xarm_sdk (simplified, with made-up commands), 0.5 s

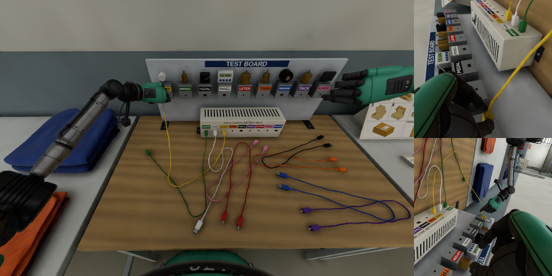R 486 -354 346, 82 27 -51, -35 93 -7, 12, tips 15 28 124, 16 66 126, 6 44 74, -10 40 66, -22 39 60. L 679 189 208, 80 -1 -60, 0 100 -2, 2, tips 15 -35 124, 16 -59 125, 7 -45 63, -10 -43 56, -22 -42 51. Base. Head 0 43. Camera 110 0 566, 69 0 -73, 0 -100 0
right.set_servo_cartesian([485.8, -354.1, 345.5, -172.5, 59.4, -152.9])
right.set_gripper_position(105)
right.move_thumb(15.2, 27.9, 124.2)
right.move_index(15.6, 65.7, 125.7)
right.move_middle(6.2, 43.8, 74.4)
right.move_ring(-9.7, 39.9, 66.0)
right.move_little(-21.5, 39.4, 59.6)
left.set_servo_cartesian([679.5, 188.6, 208.0, -177.7, 53.3, -178.0])
left.set_gripper_position(17)
left.move_thumb(15.2, -35.3, 123.6)
left.move_index(15.7, -59.5, 125.0)
left.move_middle(6.6, -44.9, 63.2)
left.move_ring(-10.0, -43.3, 56.0)
left.move_little(-22.3, -41.7, 50.9)
base.move(0.0, 0.0, 0.0)
head.move(0.0, 43.1)

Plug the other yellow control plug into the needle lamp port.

right.set_servo_cartesian([485.5, -354.2, 345.6, -172.5, 59.4, -152.9])
right.set_gripper_position(100)
right.move_thumb(15.5, 27.8, 124.5)
right.move_index(15.5, 65.5, 125.7)
right.move_middle(6.1, 43.9, 74.4)
right.move_ring(-9.8, 39.8, 66.0)
right.move_little(-21.7, 39.6, 59.1)
left.set_servo_cartesian([682.7, 188.6, 205.4, -177.8, 53.2, -178.0])
left.set_gripper_position(0)
left.move_thumb(20.1, -67.6, 108.0)
left.move_index(22.6, -26.8, 107.2)
left.move_middle(6.6, -44.9, 63.1)
left.move_ring(-10.0, -43.5, 55.8)
left.move_little(-21.3, -41.5, 51.4)
base.move(0.1, 0.0, 0.0)
